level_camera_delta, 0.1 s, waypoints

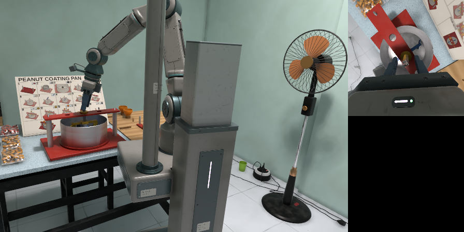R -374 304 1071, -26 97 -2, -9 0 100, 47. Base. Camera 489, 2 29 96, 100 -7 0

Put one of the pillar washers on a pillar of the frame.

R508425503499499500500 B500500500
